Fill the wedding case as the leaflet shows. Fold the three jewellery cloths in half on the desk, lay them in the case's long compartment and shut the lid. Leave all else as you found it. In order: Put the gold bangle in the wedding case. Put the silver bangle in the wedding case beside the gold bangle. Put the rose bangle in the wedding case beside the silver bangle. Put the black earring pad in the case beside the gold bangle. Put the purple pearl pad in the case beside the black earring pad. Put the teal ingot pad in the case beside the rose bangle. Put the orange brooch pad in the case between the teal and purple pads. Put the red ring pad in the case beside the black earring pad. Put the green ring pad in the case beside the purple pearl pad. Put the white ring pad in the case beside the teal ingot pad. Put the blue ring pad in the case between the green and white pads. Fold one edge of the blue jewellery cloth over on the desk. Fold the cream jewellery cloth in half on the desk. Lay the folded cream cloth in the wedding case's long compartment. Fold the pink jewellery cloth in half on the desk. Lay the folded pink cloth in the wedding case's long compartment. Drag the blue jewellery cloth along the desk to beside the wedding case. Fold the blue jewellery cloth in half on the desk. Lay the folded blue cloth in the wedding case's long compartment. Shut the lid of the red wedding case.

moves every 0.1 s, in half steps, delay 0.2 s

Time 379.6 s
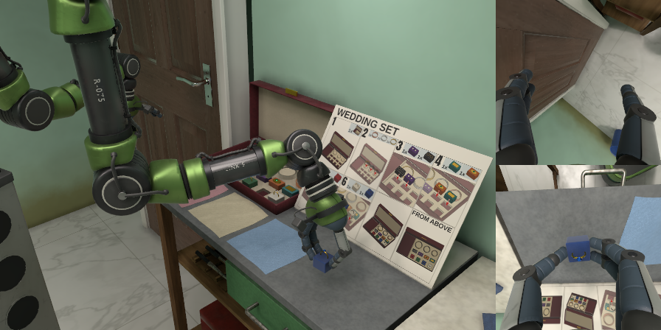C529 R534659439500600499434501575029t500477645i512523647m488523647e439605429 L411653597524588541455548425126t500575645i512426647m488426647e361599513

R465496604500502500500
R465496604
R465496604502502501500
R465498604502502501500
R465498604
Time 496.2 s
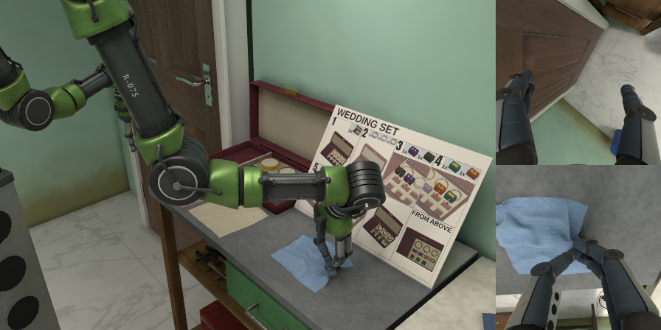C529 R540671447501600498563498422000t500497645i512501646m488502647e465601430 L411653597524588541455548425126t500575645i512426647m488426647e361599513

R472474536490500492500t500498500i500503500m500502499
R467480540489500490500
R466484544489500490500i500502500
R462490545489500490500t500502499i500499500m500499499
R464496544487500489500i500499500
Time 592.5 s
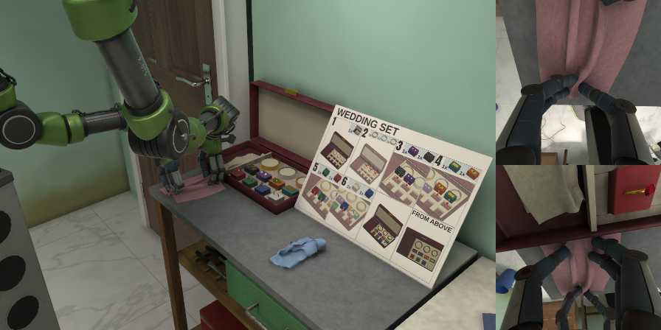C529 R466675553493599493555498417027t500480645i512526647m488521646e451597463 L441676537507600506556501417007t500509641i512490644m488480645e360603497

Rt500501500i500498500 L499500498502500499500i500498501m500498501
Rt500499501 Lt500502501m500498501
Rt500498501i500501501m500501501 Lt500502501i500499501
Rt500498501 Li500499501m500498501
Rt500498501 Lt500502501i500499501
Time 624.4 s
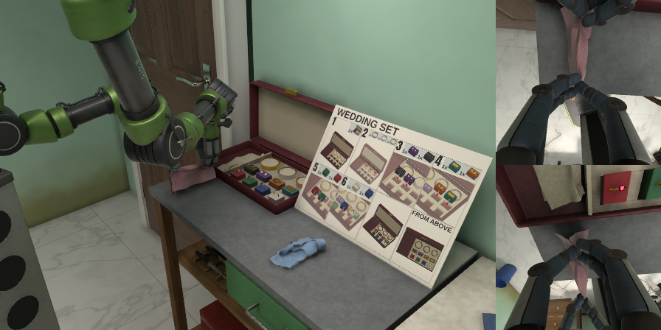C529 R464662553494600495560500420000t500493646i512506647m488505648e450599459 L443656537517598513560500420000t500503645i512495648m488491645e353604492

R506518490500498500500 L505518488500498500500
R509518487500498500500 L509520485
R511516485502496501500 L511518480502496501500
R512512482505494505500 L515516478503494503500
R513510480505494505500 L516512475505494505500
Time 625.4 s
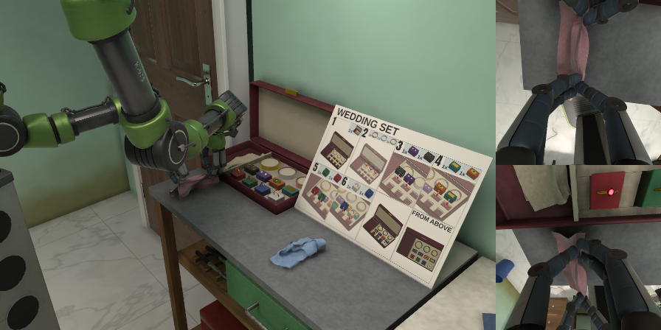C529 R468668548491600498564504423000t500493646i512506647m488505648e451600456 L447663531513598517564505423000t500503645i512495648m488491645e354604491

R513506480503494505500 L518510475505494505500
R513506480503494505500 L516512475505494505500
R513506480505494505500 L514514476503496505500
R513506480505494505500 L514514476503496505500
R513508480503496505500 L517514477503496505500
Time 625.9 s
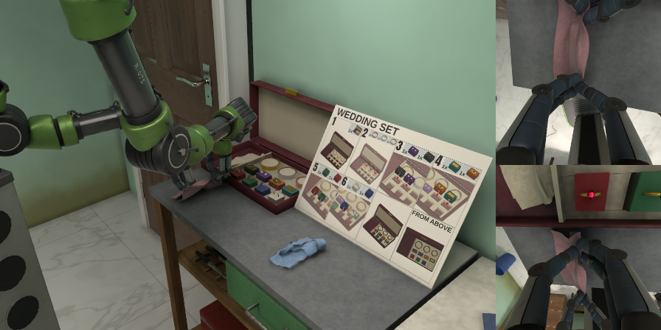C529 R472670543485599502567511426000t500493646i512506647m488505648e452601454 L452666525507597522567512426000t500503645i512495648m488491645e357604491

R514508482503496505500 L517514477505494505500
R514508482503496505500 L517514477503494505500
R514506482505494505500 L514514476503494505500
R511506480503494505500 L515514478503496505500
R511506480503494505500 L515514478505496505500
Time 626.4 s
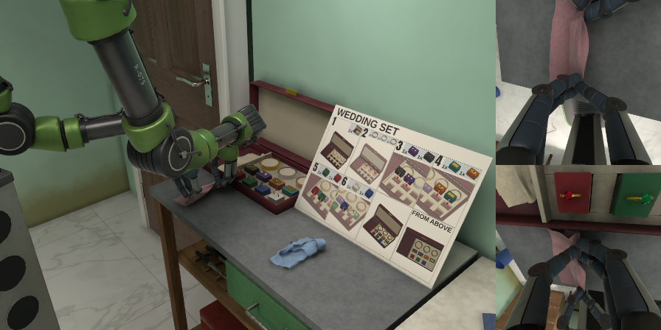C529 R475672539481598504569516429000t500493646i512506647m488505648e453601452 L455669520502597525569517429000t500503645i512495648m488491645e361603491

R512506484503496505500 L513514478505496505500
R511506487503496505500 L511510480503496503500
R508504490 L507506486
R504502493 L504504491501498502500
hold
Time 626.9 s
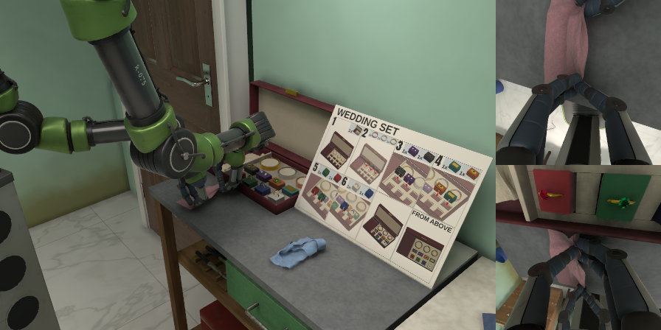C529 R478673536477597507571522433000t500493646i512506647m488505648e455601452 L459672516497596528570522432000t500503645i512495648m488491645e365602491

hold
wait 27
R499498498 L499500498
R499498496t500512493i500491495m500491495 Lt500491495i500511494m500503499
R501498496t500499497i500503498m500504498 L501498496t500505498i500497497m500496500
R503496495t500488499i500513499m500514499 L502496493t500516500i500486498m500489501
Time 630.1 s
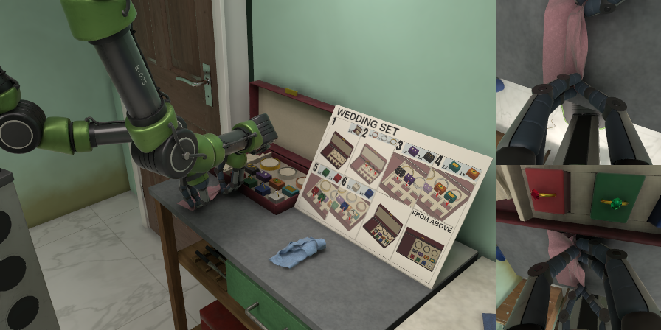C529 R479674535476597507571522433000t500493646i512506647m488505648e455601451 L460673515496596528571523433000t500503645i512495648m488491645e366602491

R505494495t500485500i500515500m500516500 L502494491t500519501i500484499m500488502
R504492493t500487501i500513501m500513501 L502492491t500515502i500486501
R502490493t500494500i500506500m500506500 L500490492499500498500t500506501i500493501
R501488496497500497500i500502500 L500486494497500497500i500498500
R501482498492500494500 L499480496492500494500
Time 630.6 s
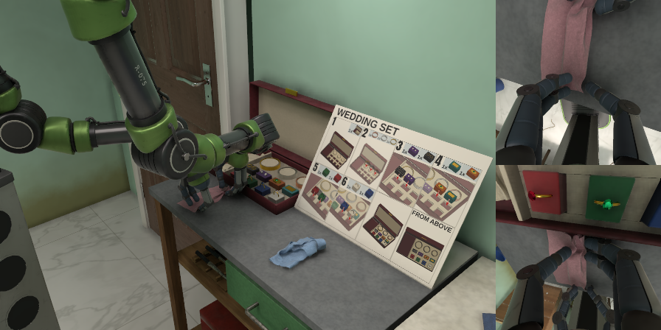C529 R480673534476597507571522433023t500479645i512519646m488519647e455601451 L460673513496596528571523433023t500521645i512481646m488480646e367602491

R500476500489500490500 L496476499489500490500
R499470502487500489500 L494472500485500489500
R497472503484500488500 L494474502484500488500
R497480503 L496480501
hold
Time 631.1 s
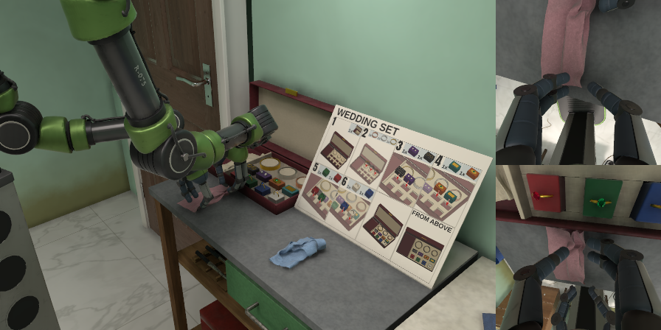C529 R481669533481598501572515432026t500478645i512521646m488521646e455601451 L460668512500597522572515432026t500522646i512479647m488479647e364603491

hold
hold
R498502499499500498500t500502500i500498500m500499500 L498502501499500498500
R498506501500502494500t500503499m500497499 L499508502499502496500
R498516501501504489500t500502500m500499500 L499518504498504492500
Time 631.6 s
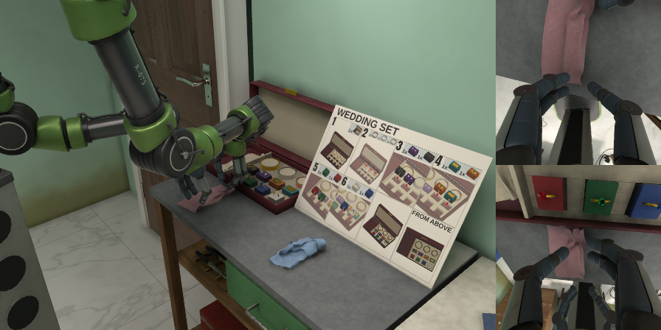C529 R480667534484599497572509431026t500478645i512521646m488521646e454601452 L460666513504598518572509431026t500522646i512479647m488479647e362603491

R499522502502508485500t500504499i500497499m500497499 L500524506499506490500
R497528503504508483500t500500501i500500501m500500501 L500530506499508488500
R497528503504508483500t500502500i500497500m500497500 L500530506498508486500
R498522501504506484500t500498501i500501501m500501501 L502524506499506488500
R498514501503504489500i500501500 L501518504498504492500
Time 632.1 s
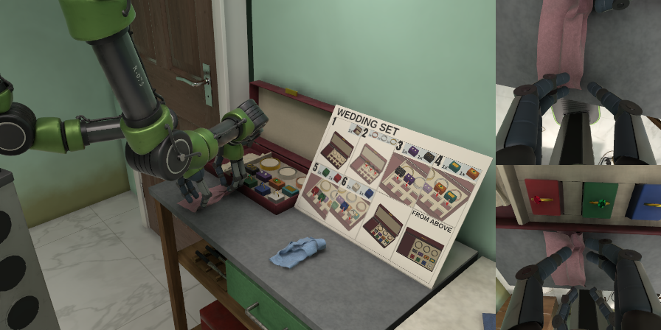C529 R481671534492600498570504429020t500481645i512518646m488518646e452601450 L461670514510598517570505429026t500522646i512479647m488479647e361603491

R500506500
Rm500501500 L498504501499502498500
hold
hold
L498498499
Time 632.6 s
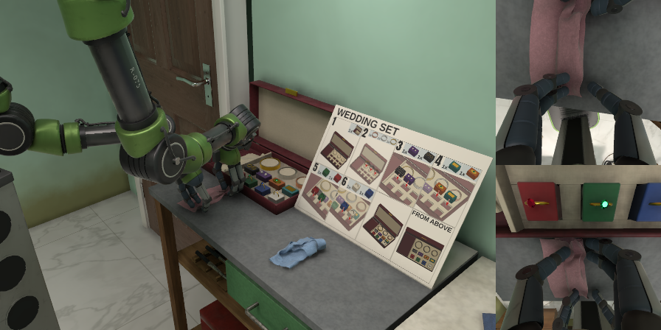C529 R481674535500600500568500427023t500480645i512519647m488519647e450602448 L461674515516598515568500427026t500522646i512479647m488479647e360603491

hold
R498500499
R498502499
R498504499
R498504501
R498504501
hold
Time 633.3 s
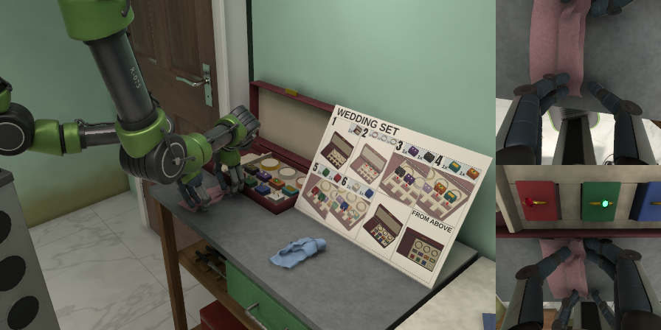C529 R481675534500600500568500427023t500479646i512519647m488519647e450602448 L461674515516597515568500426026t500522646i512479647m488479647e360603491

R499502498
R499502498
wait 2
Rt500504500i500496500m500495500 Lt500495500i500504500m500504500
Rt500505500i500495500 Lt500494500i500505500m500505500
Ri500495500m500495500 Lt500494500i500505500m500505500
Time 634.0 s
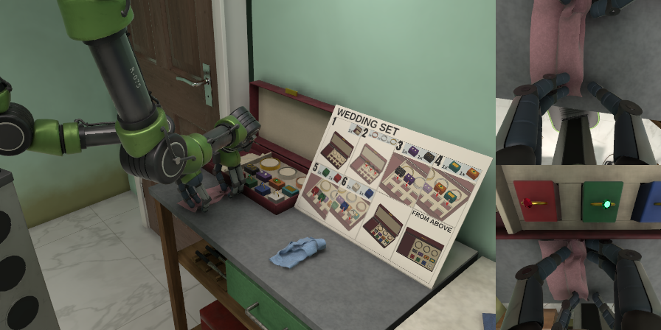C529 R481675535499600500568500427023t500480645i512519647m488519647e450602448 L461674515516597515568500426026t500522646i512479647m488479647e360603491

Rt500505500i500495500m500494500 Lt500494500i500505500m500505500
Rt500505500i500495500m500495500 Lt500494500i500505500m500505500
Rt500505500i500495500m500494500 Lt500494500i500505500m500505500
Rt500505500i500495500m500494500 Lt500494500i500505500m500505500
Rt500506500i500494500m500494500 L499500498t500494500i500505500m500505500
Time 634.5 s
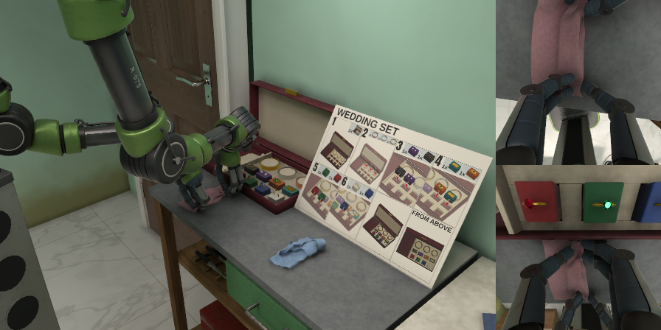C529 R481675535499600500568501427009t500485646i512512647m488511647e450602449 L461674515516597515568500427009t500512646i512487647m488487647e360603491

Rt500506500i500494500m500494500 L499502498t500494500i500505500m500506500
Rt500501499i500494499m500494499 L500502500t500494500i500505500m500506500
Ri500493499m500494499 L500502500t500495500i500505500m500506500
Rt500505498i500496498m500496498 L500504500i500506499m500504499
Rt500512496i500493496m500493496 Lt500497499i500508499m500502499
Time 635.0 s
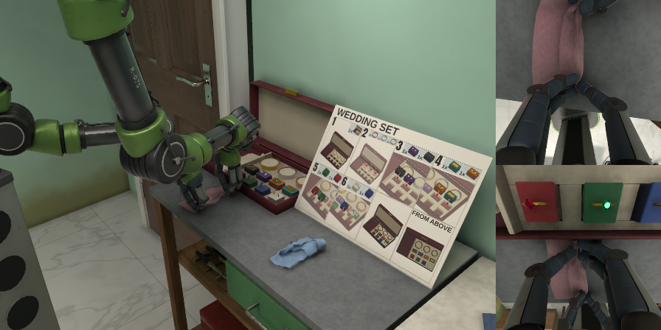C529 R481675535500600500568500427000t500489646i512507648m488506648e451602449 L461674515516597515568500426000t500506647i512492647m488492647e360603491

Rt500517493i500490494m500489494 L500504500t500490496i500507497m500508497
R498502499t500517492i500488494m500487494 L498502499t500485492i500510494m500512495
Lt500480489i500514492m500516493
hold
Lt500482490
hold
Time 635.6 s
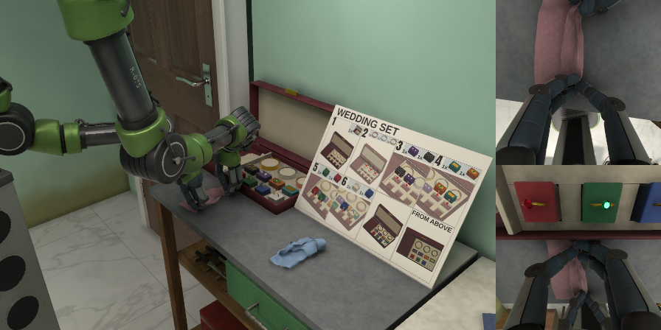C529 R481675535500600500568500427000t500491645i512505646m488505647e451602449 L461674515516597515568500426000t500504647i512493647m488493647e360603491

L500502500
hold
hold
hold
hold
R497502497
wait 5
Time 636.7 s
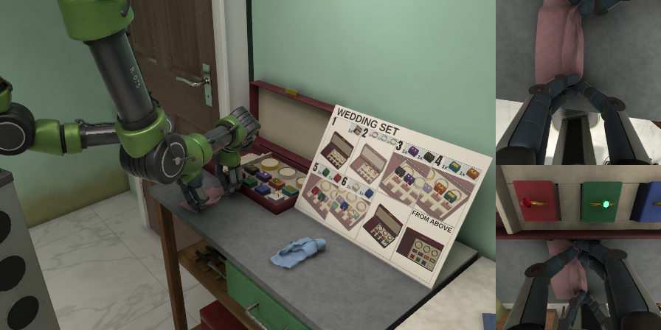C529 R481675535500600500568500427000t500491645i512505646m488505647e450602448 L461674515516597515568500426000t500504647i512493647m488493647e360603491

R496502499
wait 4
R498502499
hold
hold
hold
R498494499 L498498501
R496486499 L498490501
R495470497 L496474501502498499500
R495454497 L494458502501498498500
R492440500500498500500 L488446503503498497500
R489434505 L486438508
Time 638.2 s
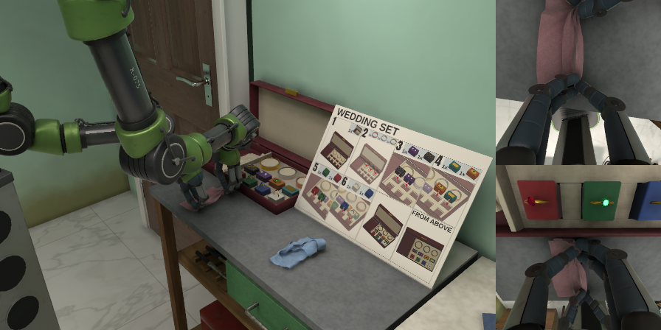C529 R481673535500600500568500427000t500492645i512505646m488504647e450602448 L461673515516597515568500427000t500504646i512493647m488493647e360603491

R487432512501500498500 L483436515503500497500
R484436517501504498500 L479438522505504495500
R480444526503506497500 L475446529505504495500
R476452533501506498500 L472452536505506495500
R472464542503504497500 L470464545
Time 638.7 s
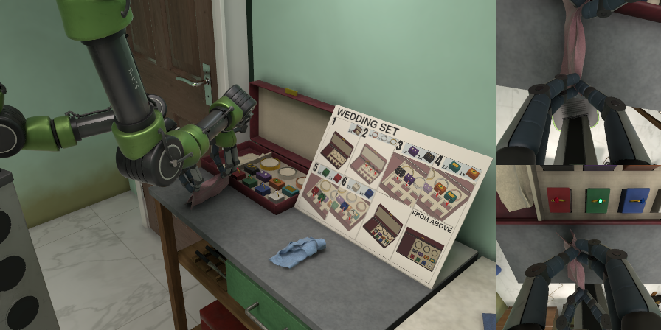C529 R478660536501600501568500427000t500492645i512505646m488504647e449603447 L458660517519597518568500427000t500504646i512493647m488493647e355604490

R471474549503504497500 L470476553503504497500
R469484556503504497500 L468484560503504497500
R470488559503504497500 L467488562503504497500
R468490558503504497500 L467490562503504497500
R468488560503504497500 L467490562503504497500
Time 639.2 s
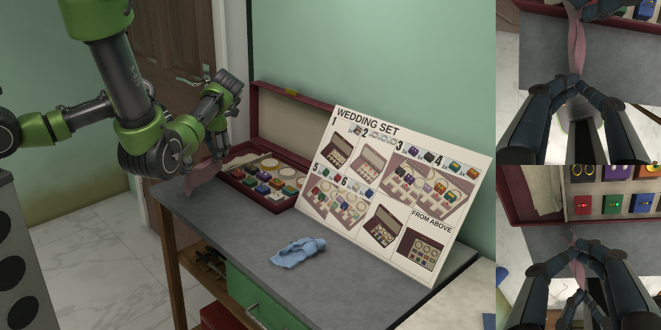C529 R473652546503600503565500424000t500492645i512505646m488504647e449601452 L452652528523595520565500424000t500504646i512493647m488493647e352604490

R468490558503504497500 L466490560503504497500
R469488558503504497500 L466490560503504497500
R470490553503504497500 L469490558503504497500
R473490548503504497500 L472492553
R479492537 L477494539504502499500
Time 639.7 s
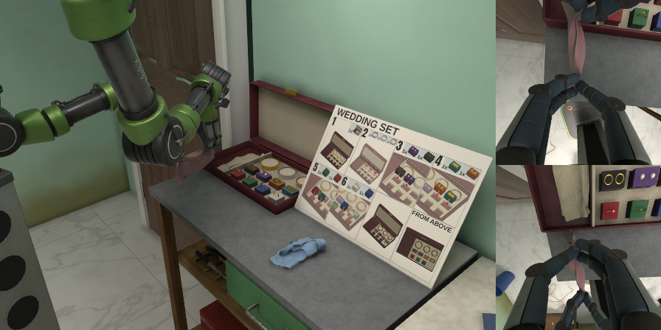C529 R467650558505600504563500423000t500492645i512505646m488504647e449599461 L446650541526594520563500422000t500504646i512493647m488493647e351604491

R486494524501502498500 L484496527
hold
hold
L499498498
R499500498
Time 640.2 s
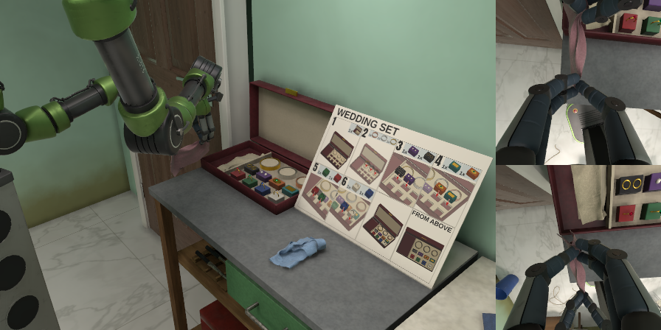C529 R462649567507600505561499421000t500492645i512505646m488504647e448597466 L441649551528594522562500421000t500504646i512493647m488493647e352604493

hold
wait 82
R503498503502500499500 L505498503
R508496508 L510498508501500498500
R519496516503500497500 L519496516503500495500
R528496522505500495500 L527496524505500495500
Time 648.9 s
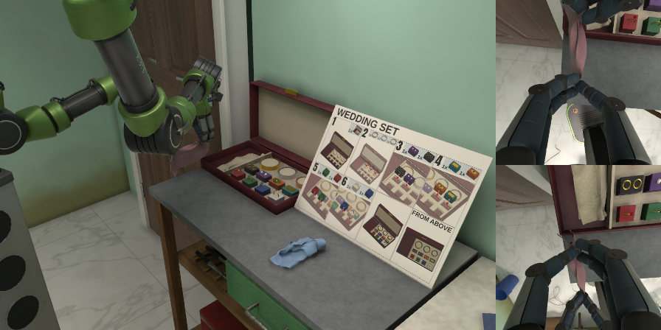C529 R462649568507600505561500421000t500492645i512505646m488504647e448597467 L441649551527594522562500421000t500504646i512493647m488493647e352604493

R534494528506500492500 L532494529505500495500
R535494530506500492500 L535494530504500493500
R533494531504500493500 L535494530504500493500
R533494531504500493500 L535496530506500492500
R534494528506500492500 L535496530506500492500
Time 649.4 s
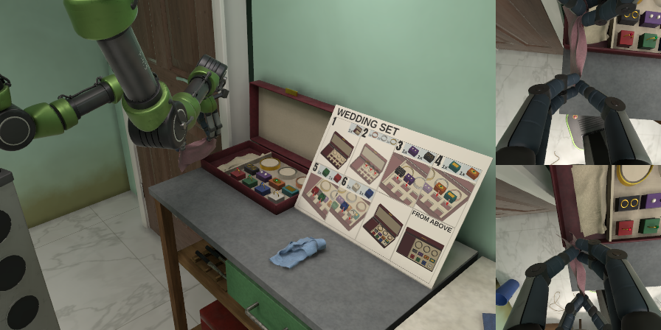C529 R468648573511599509561500421000t500492645i512505646m488504647e450594470 L447648556531592524562500421000t500504646i512493647m488493647e356603497

R535494530507500494500 L534498528506500492500
R534498528507500494500 L535498530507500494500
R535498530506500492500 L535498530507500494500
R534502528506500492500 L535500530506500492500
R534500528506500492500 L534502528506500492500
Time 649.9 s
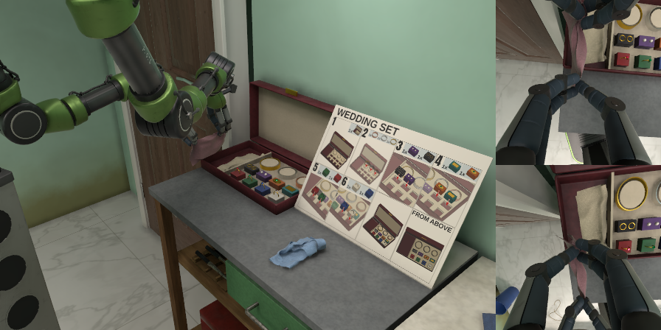C529 R476648580516598512561500421000t500492645i512505646m488504647e453591476 L455648564536589528562500421000t500504646i512493647m488493647e361602502

R532502529506500492500 L535502530506500492500
R533500531506500492500 L535500530506500492500
R534500528506500492500 L535500530506500492500
R534500528506500492500 L532502529504500493500
R529506525505500495500 L530506527505500495500
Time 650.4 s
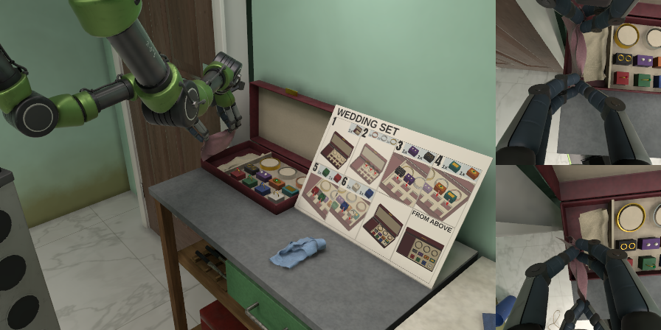C529 R484648587522596516561500421000t500492645i512505646m488504647e456587482 L463648571541586532562500421000t500504646i512493647m488493647e367600507

R524512523 L524514523503500495500
R515524517 L517524516501500498500
R509534510501500502500 L507534511499500502500
R507540502499500504500 L507538502499500504500
R508540492499500504500 L509540494500500506500
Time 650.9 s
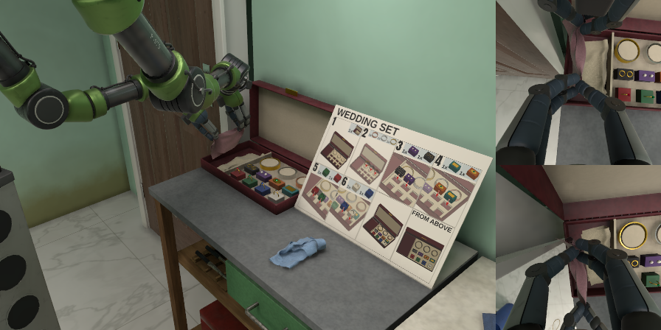C529 R491651593525595519561500421000t500492645i512505646m488504647e460581488 L470651577544583534562500421000t500504646i512493647m488493647e372597512

R514536484502500506500 L514536482502500506500
R518534475502500508500 L516534475502500508500
R522532472504500507500 L520532472504500507500
R521532470504500507500 L521532470504500507500
R521532470504500507500 L521532470504500507500
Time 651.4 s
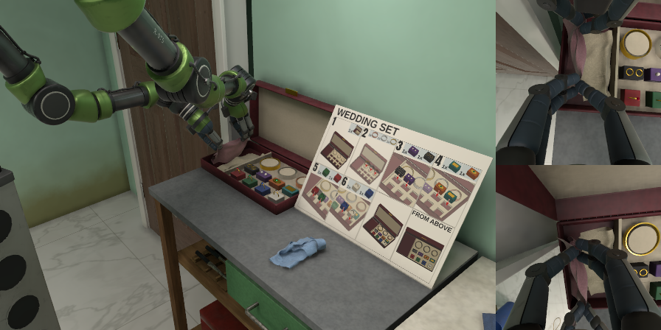C529 R493660592521596519561502421000t500492645i512505646m488504647e463578491 L472660576540585534562503421000t500504646i512493647m488493647e375595513

R519530470502500508500 L520530472502500508500
R517522477502500508500 L515524478502500506500
R510514483 L510516483501500504500
R506506490 L504508491
hold
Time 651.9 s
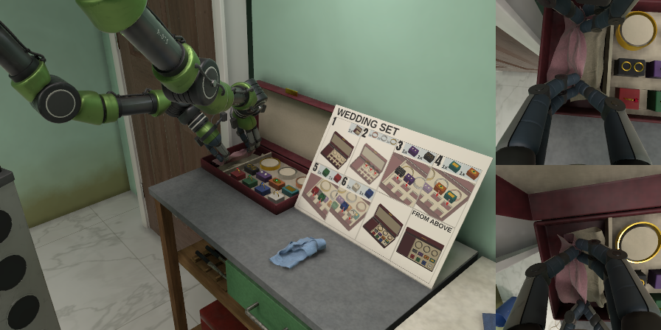C529 R498667586515597521561507421000t500492645i512505646m488504647e467578489 L477667570535586536561508421000t500504646i512493647m488493647e380594513

R497498497
hold
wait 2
R497496497
R497494495
hold
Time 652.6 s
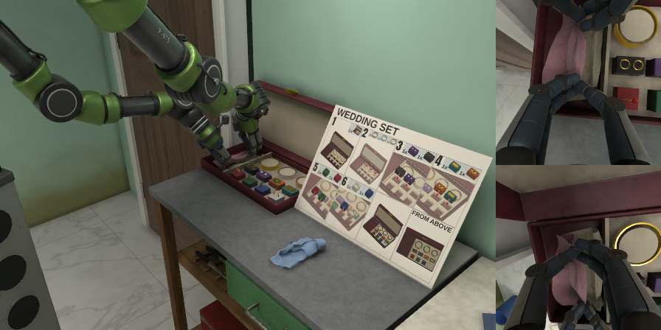C529 R499668586514597521561508421000t500492645i512505646m488504647e468577489 L478668569534587536561509421000t500504646i512493647m488493647e381593513

hold
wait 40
R497498497t500513494i500490495m500489495 L499500498t500484491i500513494m500513494
R499498496t500505497i500498498m500497497 L501500496t500494495i500505496m500505496
R500500494t500494500i500508500m500509499 L501500496t500508499i500494499m500494499
Rt500489501i500513500m500514500 L501500496t500515500i500489500m500489500
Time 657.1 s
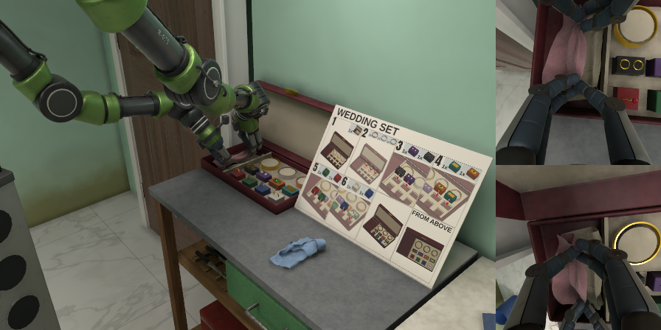C529 R499668585514597521561508421000t500492645i512505646m488504647e468578489 L478668569534587536561509421000t500504646i512493647m488493647e381593513

Rt500487502i500513501m500514501 Lt500516500i500488500m500488500
Rt500493501i500508501m500508501 Lt500509500i500493500m500492500
R497492497i500503500 L497494497m500497500
R495486495 L493488496
R490476494 L488478495
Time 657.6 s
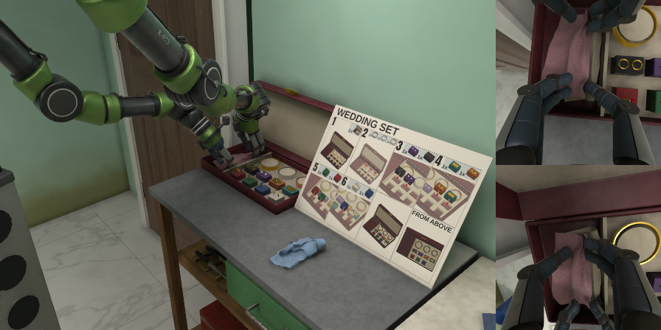C529 R499669585514597521561508421020t500481646i512518647m488518647e468578488 L478669568534587536561509421020t500519645i512483646m488482646e381593513

R488468495 L484468494
R487462497 L484464494
R489462497 L484464494
R491470496 L486470495
R493478496 L491478496
